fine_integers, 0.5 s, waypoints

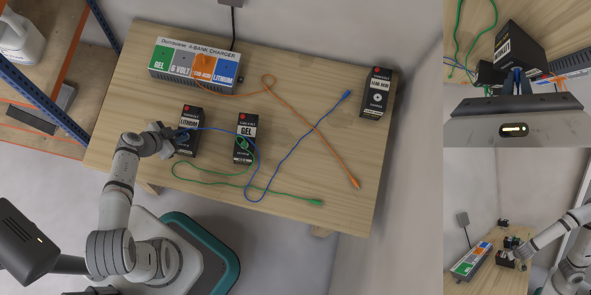R 423 155 118, 64 -21 -74, 31 95 -1, 13. Base. Camera 188 -281 1538, 19 21 -96, 61 -79 -6
42273,15526,11775,3731,23815,-1523,1312,0,0,0

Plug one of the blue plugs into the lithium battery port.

42272,15531,11758,3727,23805,-1528,2512,1,-4,-2
